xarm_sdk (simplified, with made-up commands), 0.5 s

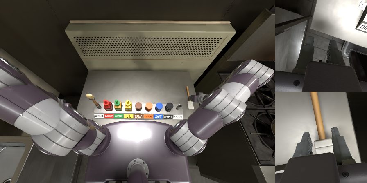R 387 -442 926, 50 -5 -87, -8 -100 1, 38. L 219 425 1069, 12 21 -97, 9 -98 -20, 27. Base. Head 0 60. Camera 8 -2 1691, 50 0 -87, 0 -100 0
right.set_servo_cartesian([386.9, -442.4, 925.8, 179.5, -29.9, -4.6])
right.set_gripper_position(342)
left.set_servo_cartesian([219.4, 424.9, 1068.8, -168.5, -7.6, 3.9])
left.set_gripper_position(247)
base.move(0.0, 0.0, 0.0)
head.move(0.1, 60.2)

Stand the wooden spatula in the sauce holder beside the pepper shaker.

right.set_servo_cartesian([386.1, -441.6, 925.0, 179.5, -30.3, -4.6])
left.set_servo_cartesian([175.2, 452.1, 1073.4, -178.0, -0.5, 13.9])
base.move(0.1, 0.0, 0.0)
